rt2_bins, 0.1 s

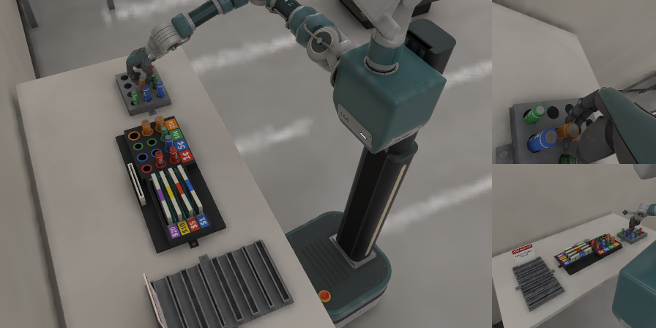R 448 -616 72, 0 -1 -100, 64 -77 1, 18, tips 15 29 125, 24 62 126, 7 62 125, -10 40 65, -22 40 58. Base. Camera 784 588 1179, -32 -52 -79, -86 51 1

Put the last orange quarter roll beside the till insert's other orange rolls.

0 128 128 130 128 128 128 249 128 128 128 128 127 128 128 128 128 128 128 127 129 128 127 128 128 128
